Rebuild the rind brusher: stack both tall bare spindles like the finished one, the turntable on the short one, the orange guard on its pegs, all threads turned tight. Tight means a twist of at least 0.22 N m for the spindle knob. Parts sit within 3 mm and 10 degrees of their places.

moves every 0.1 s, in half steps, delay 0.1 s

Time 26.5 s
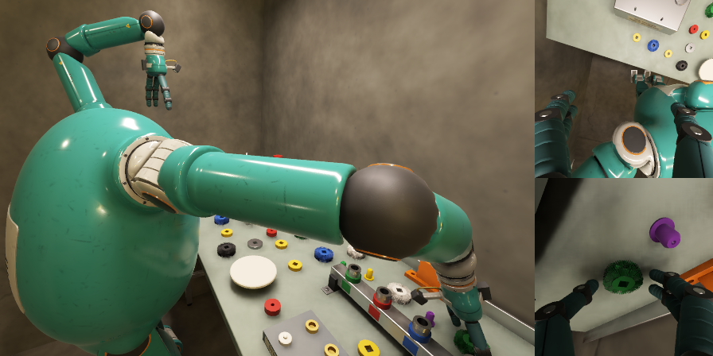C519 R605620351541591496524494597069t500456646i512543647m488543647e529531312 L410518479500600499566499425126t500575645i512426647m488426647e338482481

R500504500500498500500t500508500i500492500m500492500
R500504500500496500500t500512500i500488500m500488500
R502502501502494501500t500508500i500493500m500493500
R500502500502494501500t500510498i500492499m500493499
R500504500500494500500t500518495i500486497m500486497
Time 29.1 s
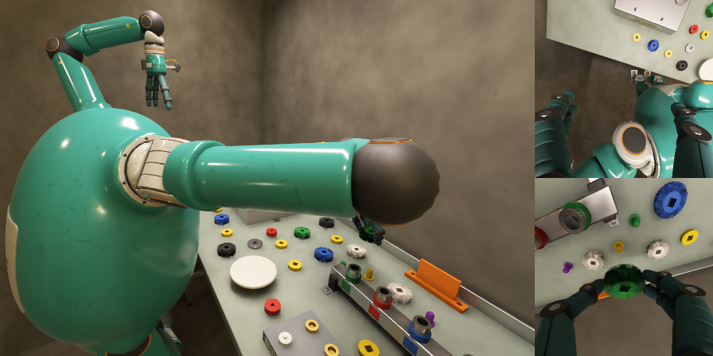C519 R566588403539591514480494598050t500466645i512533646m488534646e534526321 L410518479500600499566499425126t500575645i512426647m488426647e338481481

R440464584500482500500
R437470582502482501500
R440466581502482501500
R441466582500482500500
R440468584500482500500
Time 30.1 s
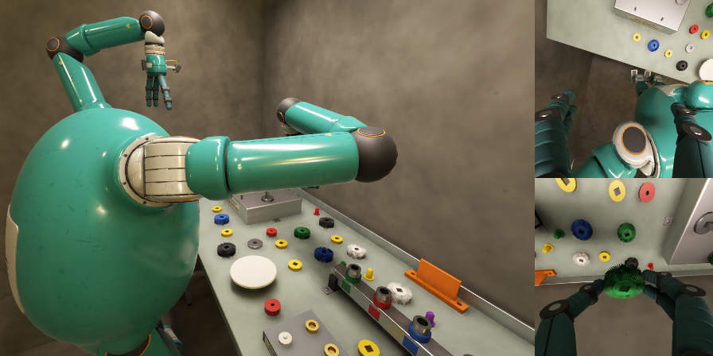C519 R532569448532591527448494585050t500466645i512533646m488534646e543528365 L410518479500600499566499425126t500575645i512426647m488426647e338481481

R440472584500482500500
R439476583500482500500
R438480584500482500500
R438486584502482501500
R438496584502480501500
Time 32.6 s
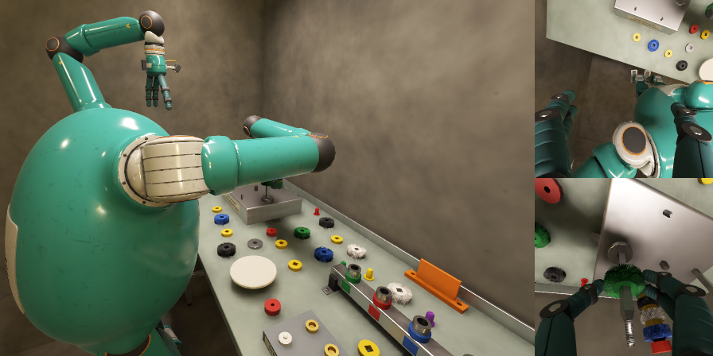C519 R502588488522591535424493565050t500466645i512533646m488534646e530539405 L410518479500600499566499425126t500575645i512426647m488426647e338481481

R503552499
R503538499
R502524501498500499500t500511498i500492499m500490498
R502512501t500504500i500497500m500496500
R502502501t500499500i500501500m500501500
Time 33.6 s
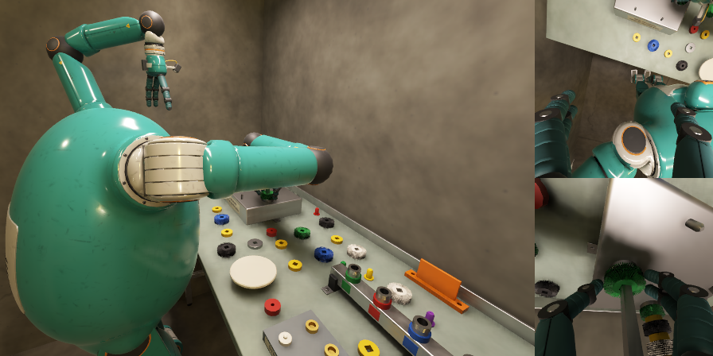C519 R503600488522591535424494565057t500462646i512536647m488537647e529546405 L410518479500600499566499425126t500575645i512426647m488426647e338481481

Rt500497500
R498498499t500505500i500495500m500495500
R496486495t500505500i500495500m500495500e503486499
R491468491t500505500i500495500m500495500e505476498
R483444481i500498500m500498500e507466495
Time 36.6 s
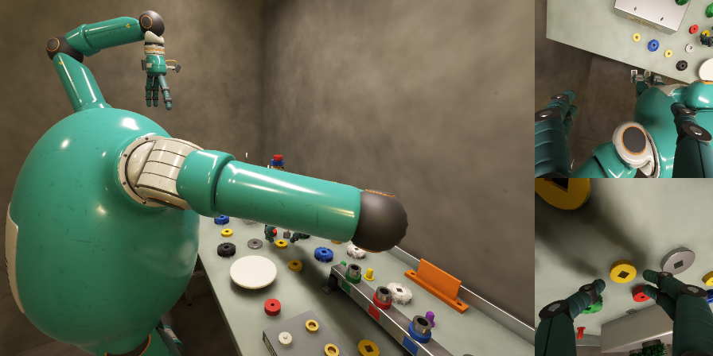C519 R515618436490591541401488504051t500465645i512534646m488534646e542549342 L410518479500600499566499425126t500575645i512426647m488426647e338482481

R500516500
Rt500503500i500496500m500496500
R500508500499498502500t500511501i500488501m500488501
R500508500498496504500
R498508499500494504500t500503500i500498500m500498500
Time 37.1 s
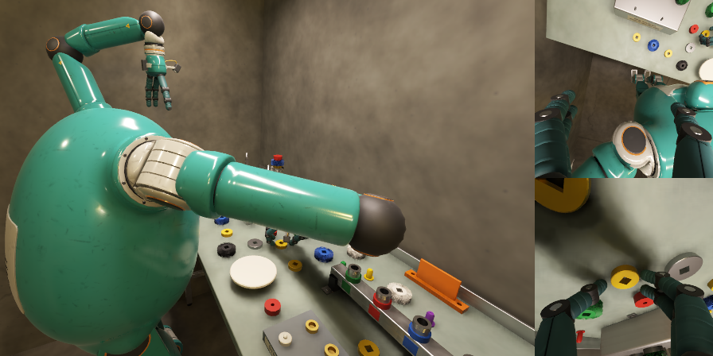C519 R515620436491591541401489503040t500471645i512528647m488528647e541551342 L410518479500600499566499425126t500575645i512426647m488426647e338481481

R496508498501494503500t500510497i500493497m500493497
R496508500499496502500t500517494i500487495m500489496
R496504500t500521493i500483495m500485495
Rt500520493i500481494m500488496
Rt500520493i500479494m500488496
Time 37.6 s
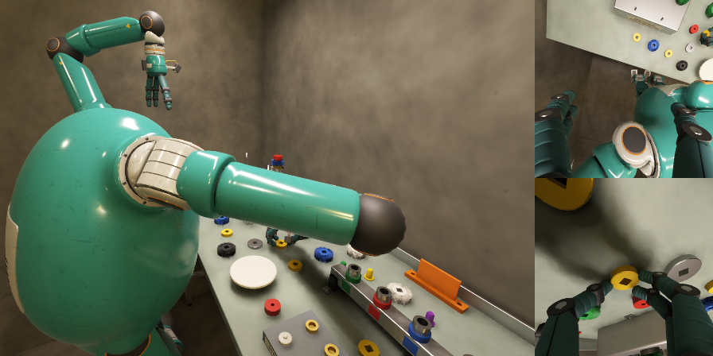C519 R515620436489591541401488500029t500477644i512526646m488519645e541551342 L410518479500600499566499425126t500575645i512426647m488426647e338482481

Rt500519494
Rt500518494i500480494m500489497
R500500500t500517495m500490497
R498488508499502502500t500516495i500481495m500491497
R495470518499504502500t500515495i500482495
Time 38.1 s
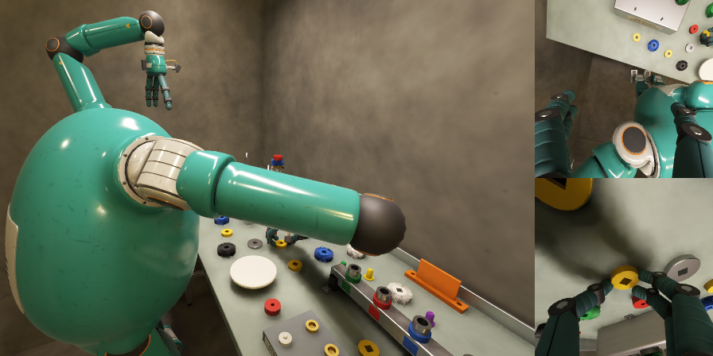C519 R515620436488591541401487500028t500477644i512526646m488518645e541551342 L410518479500600499566499425126t500575645i512426647m488426647e338482481

R493442533500508500500t500509497i500487497m500496498
R490420543500514500500t500508498i500488497m500497499
R489410549500516500500t500507498
R490410552500514500500m500498499
R490410552500514500500i500489498
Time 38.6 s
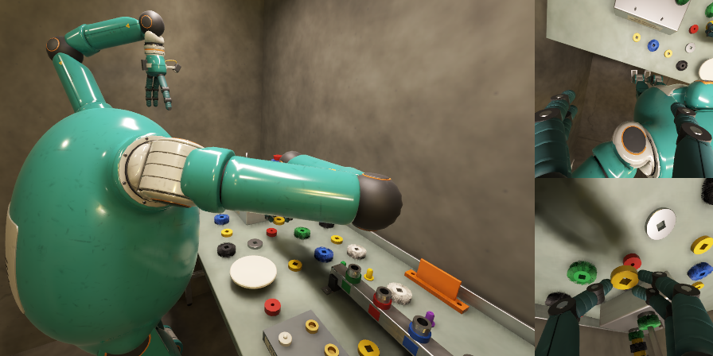C519 R512601447493591542401487510029t500476645i512526646m488518645e543545351 L410518479500600499566499425126t500575645i512426647m488426647e338482481

R489410553502516501500
R487414557501516503500
R488416560499514502500
R487420566500514500500
R487426570501516498500e484454580
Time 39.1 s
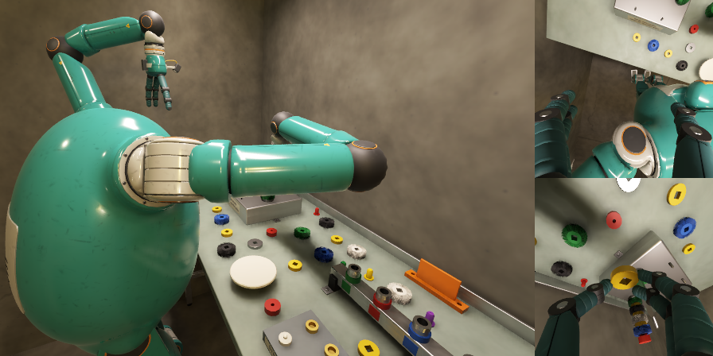C519 R509577462498591542404487524029t500476645i512526647m488519645e543535369 L410518479500600499566499425126t500575645i512426647m488426647e338482481

R483436577500516500500t500507498e477456583
R482444583500516500500
R483458584500514500500
R485472576501514498500
R490492552503512499500
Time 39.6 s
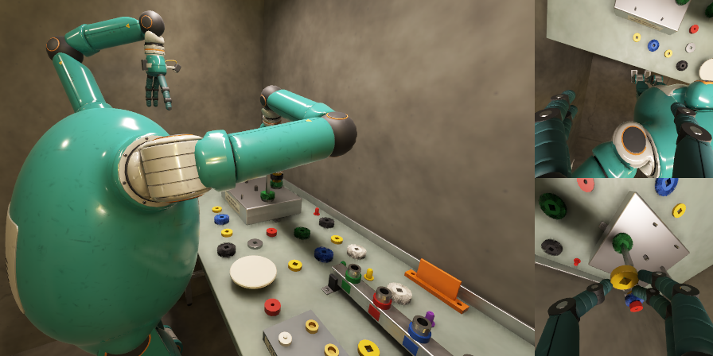C519 R505562484504591542408487538029t500476645i512526647m488519645e536525392 L410518479500600499566499425126t500575645i512426647m488426647e338481481

R495506525
R501510507502502501500
hold
hold
hold
R497502501500504500500
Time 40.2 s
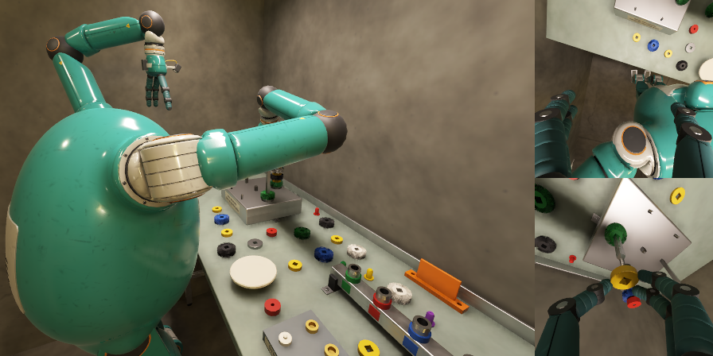C519 R504563489506590542410487542029t500476645i512526647m488519645e533525398 L410518479500600499566499425126t500575645i512426647m488426647e338482481

R496506503500506500500
R497518501500504500500
R498530499
R500534500
R500536500
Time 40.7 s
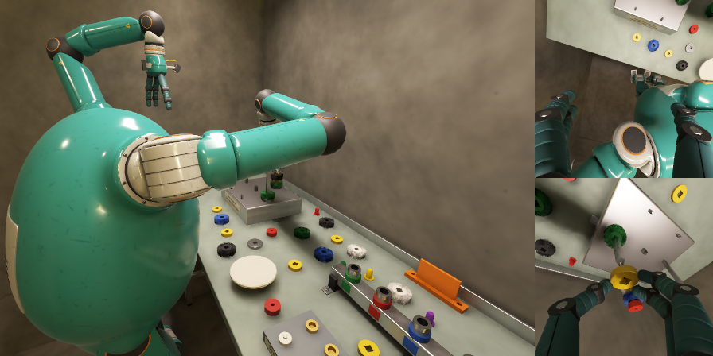C519 R503566489508590542411487544029t500476645i512526647m488519645e533526399 L410518479500600499566499425126t500575645i512426647m488426647e338482481

R500536500
R500536500
R500544500
R500552500i500491498m500499500
R500558500t500504499i500493498m500503501
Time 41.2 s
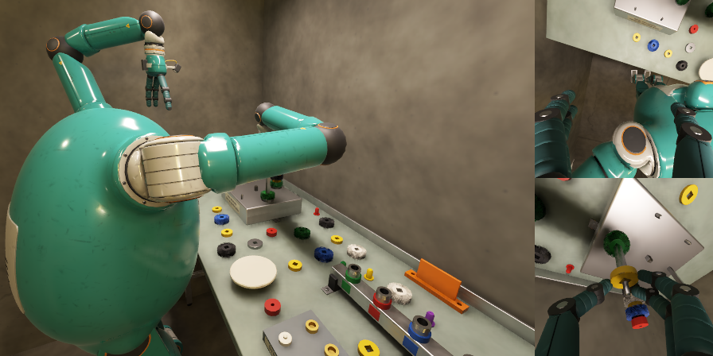C519 R503577489508590542411487544029t500476645i512526647m488517644e533532399 L410518479500600499566499425126t500575645i512426647m488426647e338482481

R499560502t500505499m500502501e500524500
R499558502t500504499e499522502
R500548500t500506498i500492498e499524502
R500538500t500505499i500494499m500501500
R500524500t500504499i500495499
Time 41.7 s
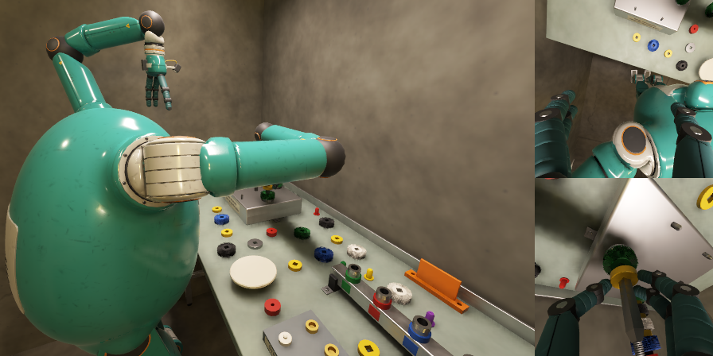C519 R503592489507590542411487544030t500475645i512526647m488519645e534540398 L410518479500600499566499425126t500575645i512426647m488426647e338482481

R500510500t500501500i500498500
Rt500499500i500501500
R502500501498500499500t500498500i500502500m500502500
Rt500496500i500503500m500503500
Rt500495500i500504500m500505500
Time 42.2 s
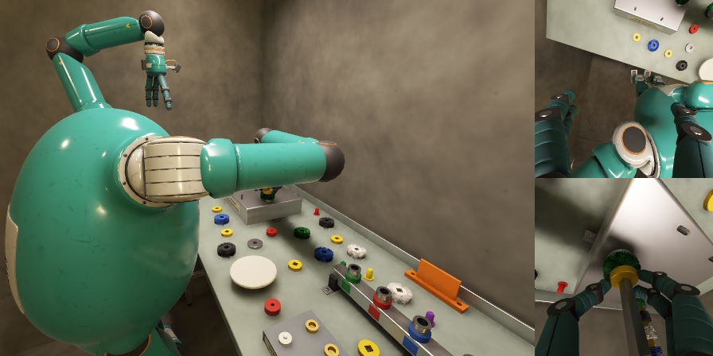C519 R503595489508590542411487544033t500474645i512528647m488520645e534541398 L410518479500600499566499425126t500575645i512426647m488426647e338482481

R500500500t500494500i500506500m500509501
Ri500503500m500509501
hold
Rt500497500i500502499m500507500
R497502494500496500500t500489500i500510499m500513500
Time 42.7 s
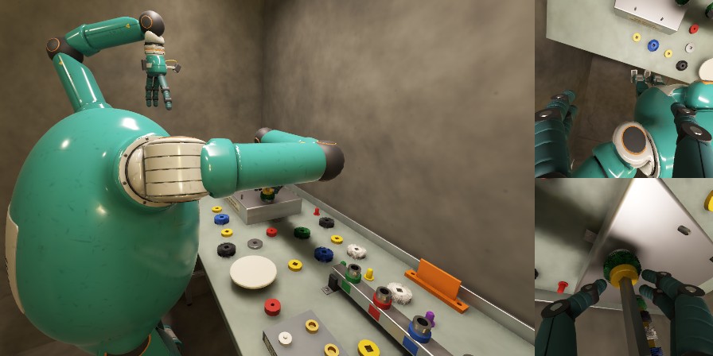C519 R503595489508591542411487544046t500467645i512532647m488530646e533541399 L410518479500600499566499425126t500575645i512426647m488426647e338482481

R493504484500488500500t500489500i500510500
R487506470500478500500
R483508461500470500500i500504500
R480510457501466498500
R478510456499464497500
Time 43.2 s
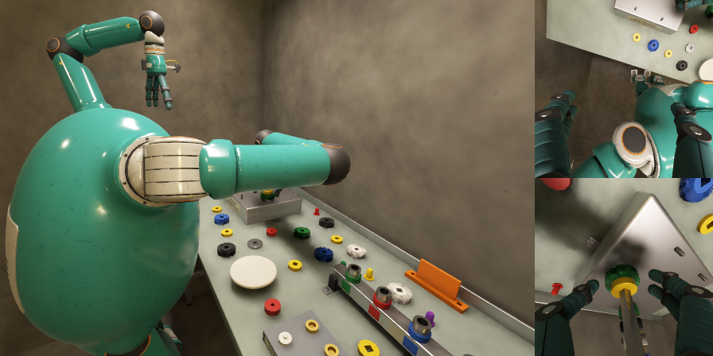C519 R501596483502590543406487530068t500457645i512542647m488542646e536542393 L410518479500600499566499425126t500575645i512426647m488426647e338482481

R478510456498464499500
R478510456498464499500
R480510457500466500500
R478510456500466500500
R478510456499464497500
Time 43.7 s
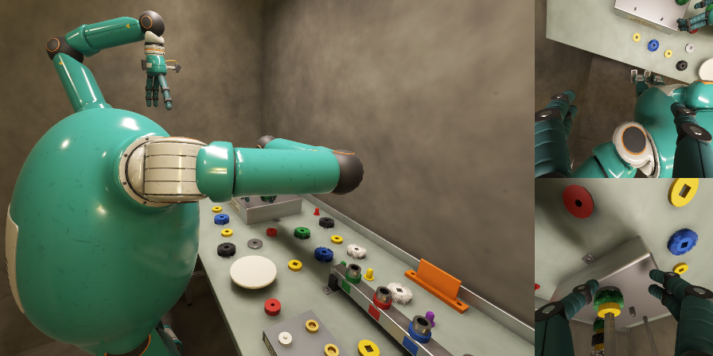C519 R495599471489591541401489497069t500456645i512543646m488542646e540544383 L410518479500600499566499425126t500575645i512426647m488426647e338482481

R478510456499464497500
R480512457500466500500
R480512457500466500500
R478510456500464500500
R478510456498464499500
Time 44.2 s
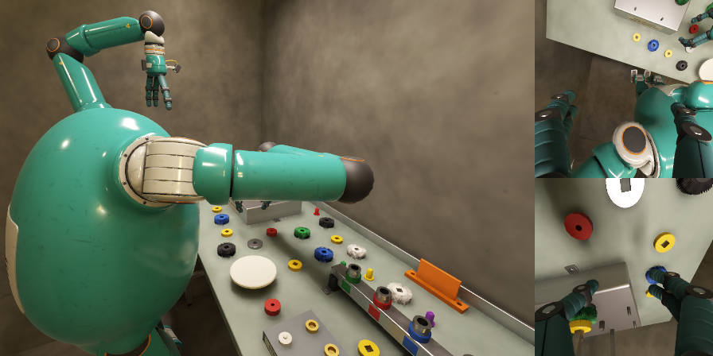C519 R489602459477591535407490465069t500456645i512543646m488542646e542545375 L410518479500600499566499425126t500575645i512426647m488426647e338482481

R478510456499466497500
R478510456501466498500
R480510457500464500500
R480510457500464500500e501496485
R477510458501466498500
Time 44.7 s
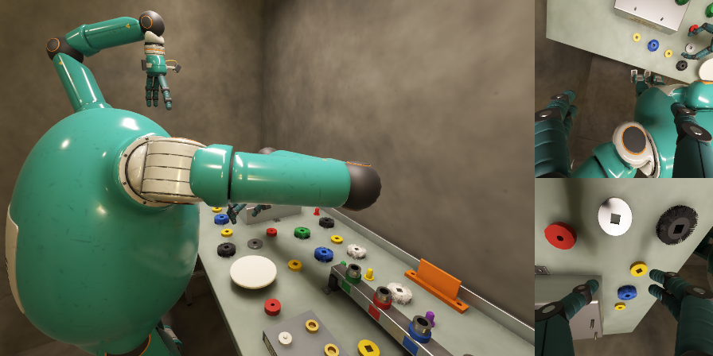C519 R483604447468591526424491436069t500456645i512543646m488542646e543546369 L410518479500600499566499425126t500575645i512426647m488426647e338482481

R477510458501466498500
R477510458500464500500
R480510457500464500500
R478512456500464500500
R479514459501466498500
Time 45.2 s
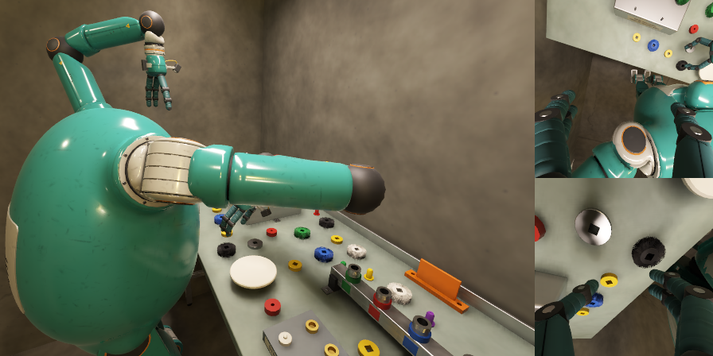C519 R477607434461591515449493414069t500456645i512543646m488542646e543546366 L410518479500600499566499425126t500575645i512426647m488426647e338482481

R480514462501466498500
R482514467500468500500
R486514479500474500500
R494514490500482500500
hold
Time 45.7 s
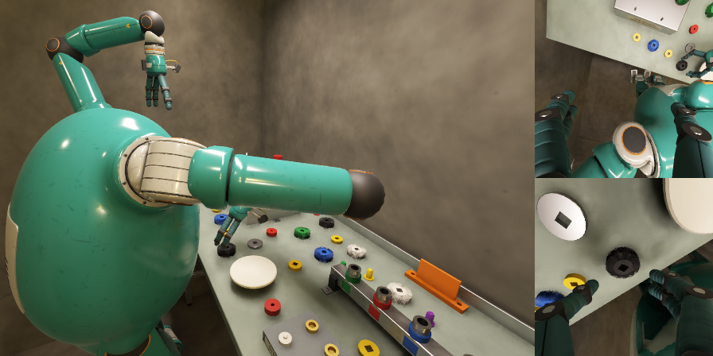C519 R472611425459591504477494403069t500456645i512543646m488542646e543548365 L410518479500600499566499425126t500575645i512426647m488426647e338482481

hold
R500500500
hold
R500502500
R502516501500504500500
R504532502500508500500
R502538501500508500500
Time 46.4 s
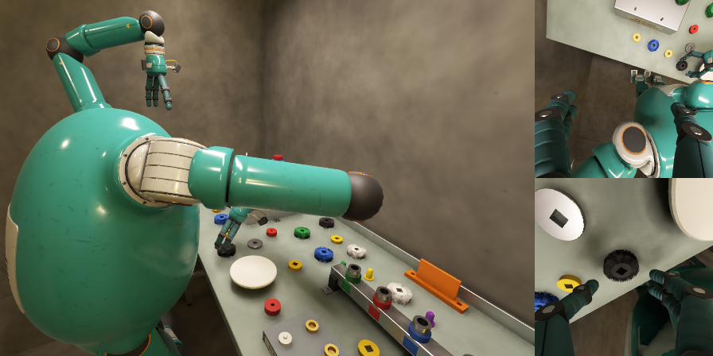C519 R472613424459591503480494402069t500456645i512543646m488542646e543550365 L410518479500600499566499425126t500575645i512426647m488426647e338482481

R502538501
R500526500
R500510500t500505500i500496500m500496500
R500506500500498500500t500512500i500488500m500488500
R500506500500494500500t500505500i500496500m500496500
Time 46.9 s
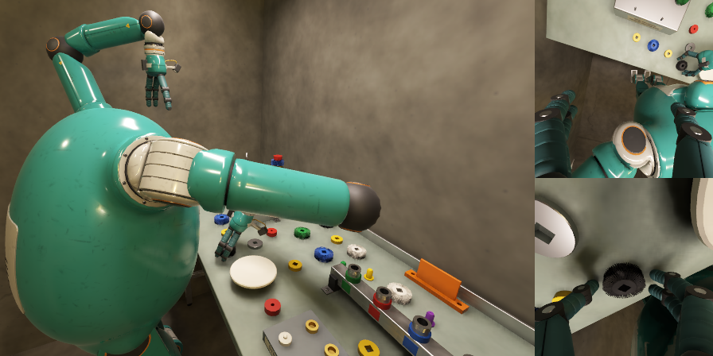C519 R472620425459591505476494403069t500457645i512543646m488542646e542554364 L410518479500600499566499425126t500575645i512426647m488426647e338482481

R501506498500494500500t500515498i500487499m500490499
R503506499500494500500t500523494i500478497m500483497
Rt500525493i500476496m500481496
R502506501501498498500t500523493i500479497m500477495
Rt500522494i500481497
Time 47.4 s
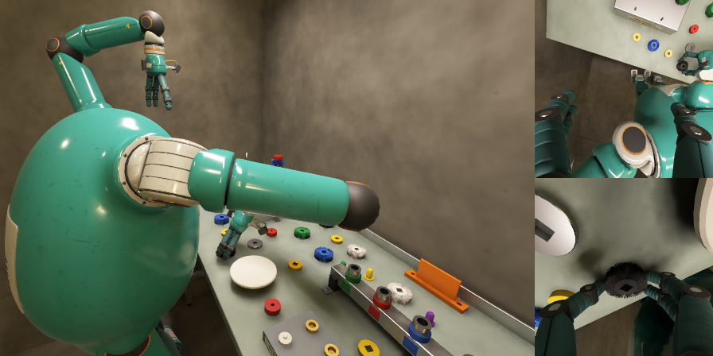C519 R472620424458591502481493402050t500468644i512535645m488535646e542554365 L409518479500600499566499425126t500575645i512426647m488426647e338482481

Rt500521495i500482498m500478496
R503504504t500520495i500483498m500480496
R507494513t500519495i500484498
R512480525502502501500t500518496m500481496e502480513
R519454540i500486498m500482496
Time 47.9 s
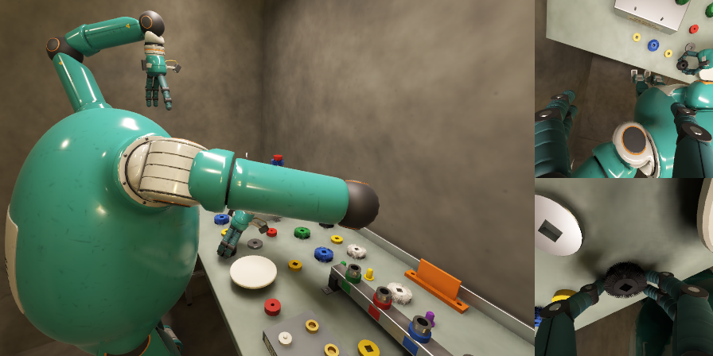C519 R473619426459591502481493402050t500467645i512535646m488534646e542554366 L410518479500600499566499425126t500575645i512426647m488426647e338482481

R527434554501504498500t500518496
R529424559501504498500t500518496i500488499m500484497
R529422559500504500500t500517496i500488498
R529424559501504503500i500489498m500485497
R529424559502504501500t500516496
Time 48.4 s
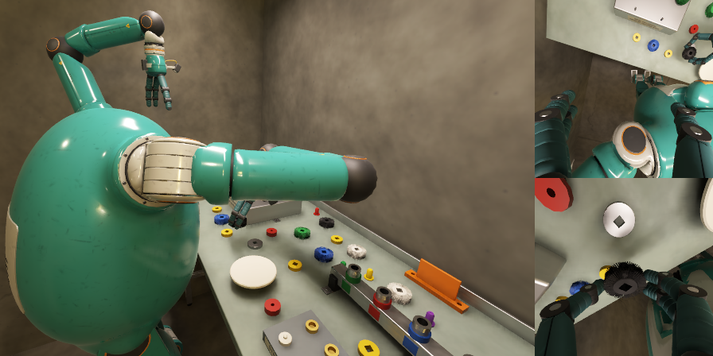C519 R480601441459591504477494403050t500467645i512534646m488534646e542543374 L410518479500600499566499425126t500575645i512426647m488426647e338482481

R529424559500504500500
R531424560500504500500e490458540
R531424560500504500500e487456541
R531424560500504500500
R532428563500506500500
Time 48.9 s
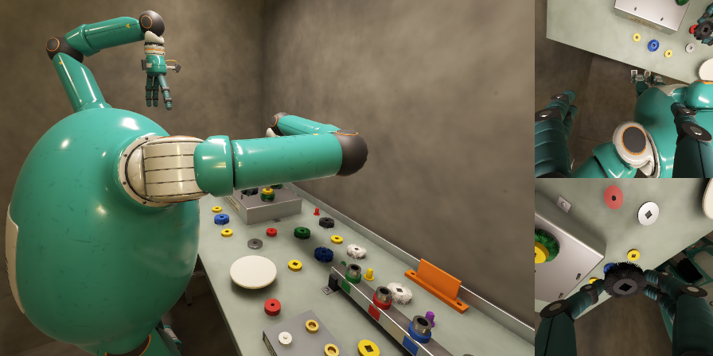C519 R488580458459591506473494404050t500467645i512534646m488534646e540533384 L410518479500600499566499425126t500575645i512426647m488426647e338481481

R532434566
R534440571500504500500
R537448578500506500500
R540466581501506498500e460474565
R541482579501506498500e454480566
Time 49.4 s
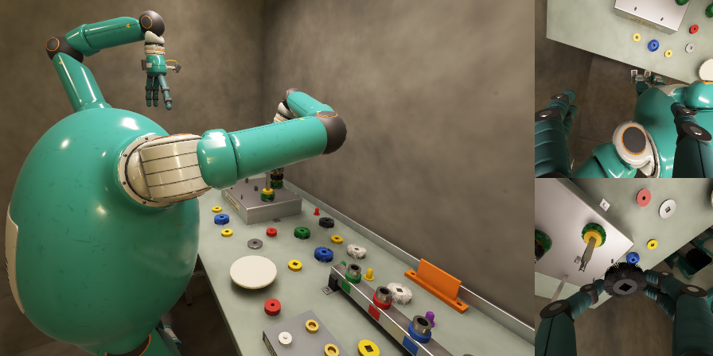C519 R497563477459591507469493405050t500467645i512534646m488534646e533525399 L410518479500600499566499425126t500575645i512426647m488426647e338481481

R533496561
R522506539
R512508520
hold
hold
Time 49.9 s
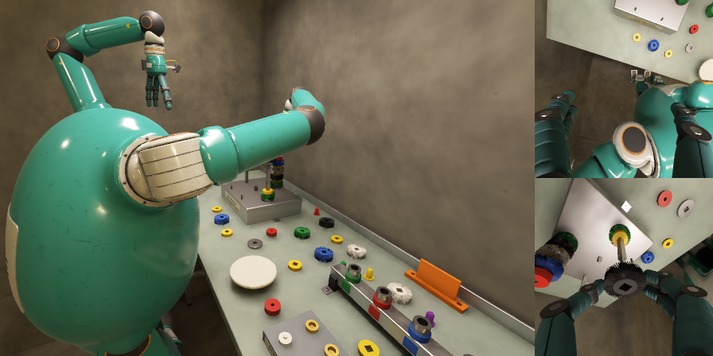C519 R503563490460591508467494406050t500467645i512534646m488534646e523523412 L410518479500600499566499425126t500575645i512426647m488426647e338482481

hold
R498504499500504500500
R496508498500508500500
R499520497
R501532498
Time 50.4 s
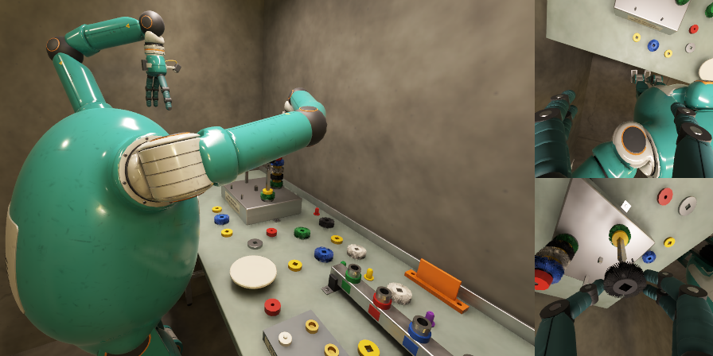C519 R503564489460591510464494407050t500467645i512534646m488534646e524524411 L410518479500600499566499425126t500575645i512426647m488426647e338482481

R500538500
R499538502
R499538502
R500542500e505518496
R501552498e505522496
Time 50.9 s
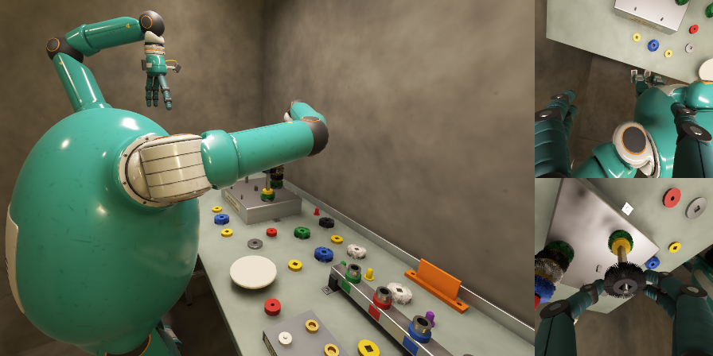C519 R503574490460591509464494407050t500467645i512534646m488534646e526529410 L410518479500600499566499425126t500575645i512426647m488426647e338482481

R500560500e505530496
R500562500e504532497
R500558500
R500542500
R500528500t500512498i500492499m500489499
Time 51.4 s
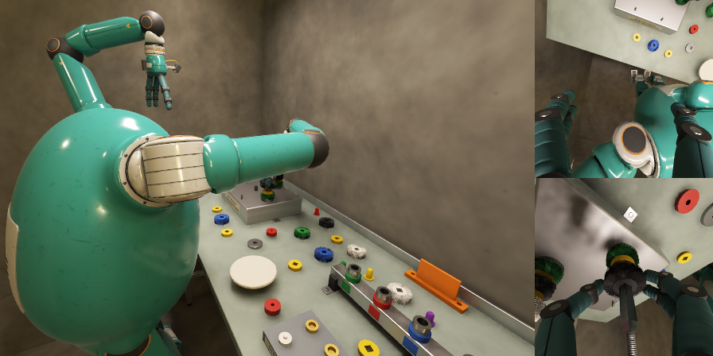C519 R503590489460591509464494407050t500467645i512534646m488534646e527537409 L410518479500600499566499425126t500575645i512426647m488426647e338482481

Rt500504500i500497500m500496500
Rt500499500i500501500m500501500
Rt500498500i500502500m500502500
Rt500497500i500503500m500503500
Rt500496500i500504500m500504500
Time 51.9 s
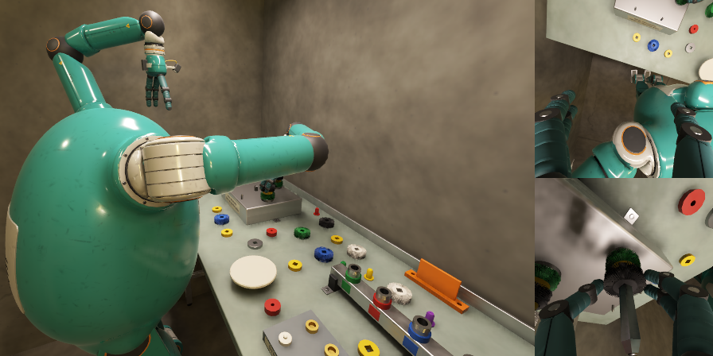C519 R503592490460591510464494407055t500464646i512536646m488536647e526539409 L410518479500600499566499425126t500575645i512426647m488426647e338482481

Rt500494500i500506500m500506500
Ri500504500m500504500
hold
R503496499t500505500i500495500m500495500
R509484496t500505500
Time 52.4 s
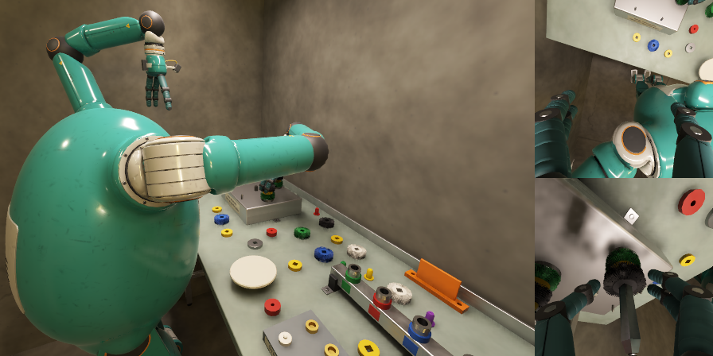C519 R503592490460591510464494407065t500458646i512541646m488541647e527539409 L410518479500600499566499425126t500575645i512426647m488426647e338482481

R519468490t500505500
R533446477501504498500i500498500m500498500
R544432461499508497500t500508499i500494499m500494499
R546448434497516494500t500503500i500498500m500498500e541460429
R539478412494526490500t500507499i500494499m500494499e548468403
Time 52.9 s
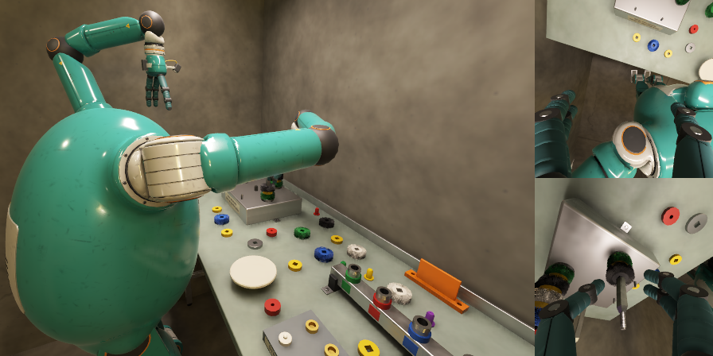C519 R511580483462592511460495409050t500466645i512534646m488534646e530533403 L410518479500600499566499425126t500575645i512426647m488426647e338482481

R531506403495532488500t500497500i500501500m500501500e545482393
R522526402493534487500t500497500e537490395
R513540402491534488500i500502501e526496403
R509546405491534488500e518498409
R508546406491534488500e511496417
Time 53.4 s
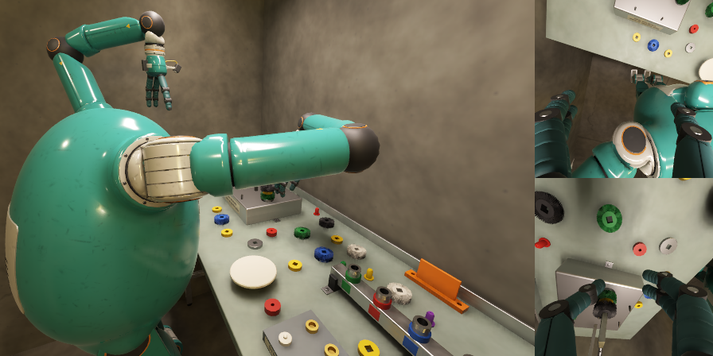C519 R519585456478596515433496426051t500465645i512534646m488534646e542529376 L410518479500600499566499425126t500575645i512426647m488426647e338482481

R506554405490534490500e507500424
R505552407489534492500e503500428
R507550408489534492500e498498433
R507552408487534491500
R507552408487534491500
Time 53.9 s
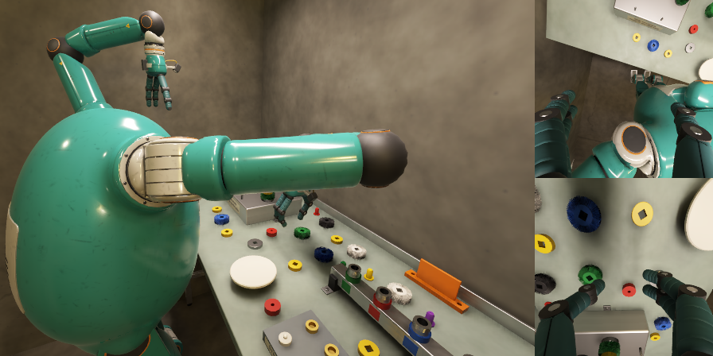C519 R521599430492599511412498452052t500465645i512534647m488534646e543528354 L410518479500600499566499425126t500575645i512426647m488426647e338482481

R507552413486532492500
R508550420487530495500
R506540444490524497500
R503528470493516496500
R501516487
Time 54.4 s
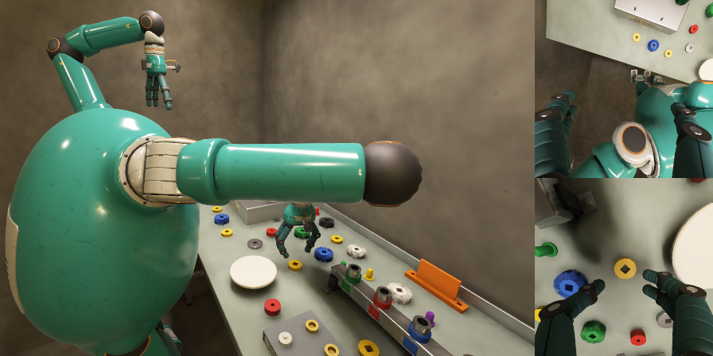C519 R523612410500600501403500477052t500465645i512534647m488534646e542530341 L410518479500600499566499425126t500575645i512426647m488426647e338482481

hold
hold
hold
R501516503499506502500
R501534503499510502500
R500542500
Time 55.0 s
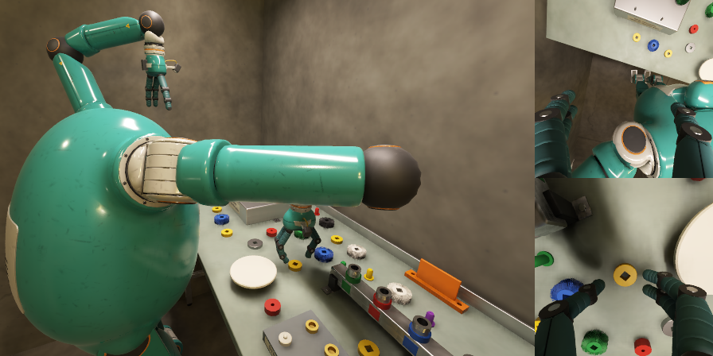C519 R523615410500600500402500481052t500465645i512534647m488534646e542532341 L410518479500600499566499425126t500575645i512426647m488426647e338482481

R501536498
R498524499
Rt500504500i500496500m500496500
R500506500500498500500t500512500i500488500m500488500
R502506501500496500500
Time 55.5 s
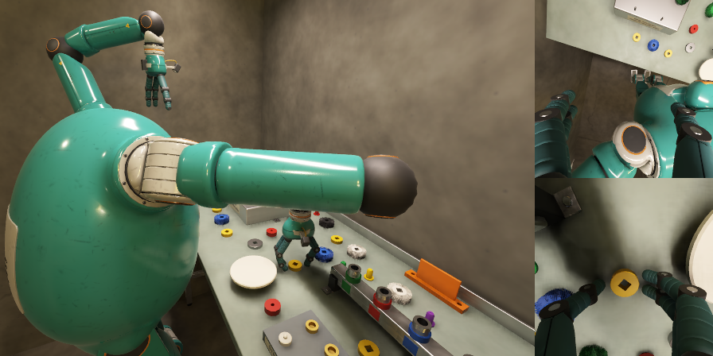C519 R523621409499600500402499483049t500466645i512532646m488532646e542536342 L409518479500600499566499425126t500575645i512426647m488426647e338482481

R502506501501494498500t500504500i500496500m500497500
R500506500501494498500t500513496i500489497m500490497
R501506498500496500500t500522492i500483495m500485495
R501506498t500523491i500482495m500483495
Rt500522492i500481495m500482495
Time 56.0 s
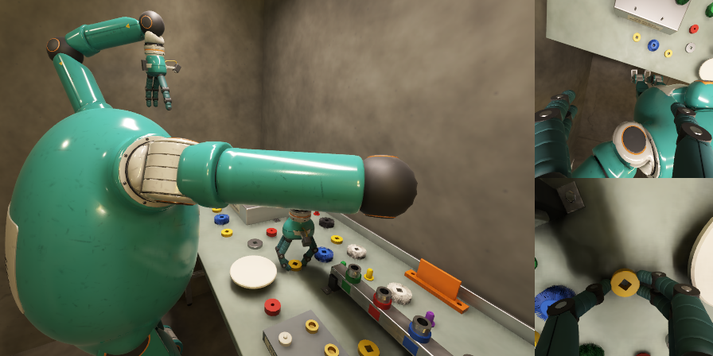C519 R523621410500600500402500479031t500476644i512525646m488524645e543536343 L409518479500600499566499425126t500575645i512426647m488426647e338482481

hold
R500502500i500482495
R497492510500502500500t500521492m500483495
R495476527500506500500
R489450549500510500500
R482432566500514500500t500520493i500484495m500484495e507474558
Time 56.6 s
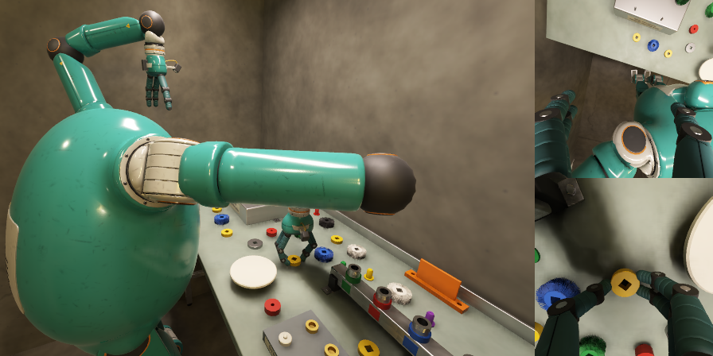C519 R522617414499600500402499482031t500476644i512524646m488524646e543535345 L410518479500600499566499425126t500575645i512426647m488426647e338482481

R482424574500516500500t500519493e504468568
R481424576500516500500m500485495
R481424576500516500500
R481426576500516500500i500484496m500485496
R480426578500516500500
